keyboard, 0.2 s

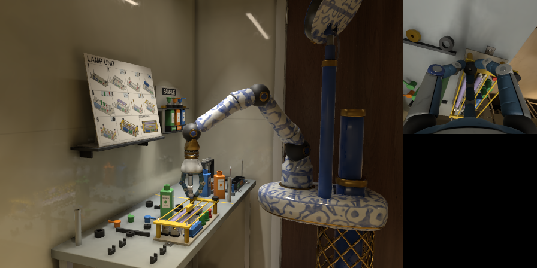R -38 352 1263, 0 100 0, 82 0 -57, 20, tips 0 -17 147, 17 9 146, -15 10 146. Base. Camera 430, 0 8 100, 100 0 0

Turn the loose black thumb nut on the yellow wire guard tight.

> e23 x15 thumb 0 2 -2 index -2 -1 -2 middle 2 -2 -2
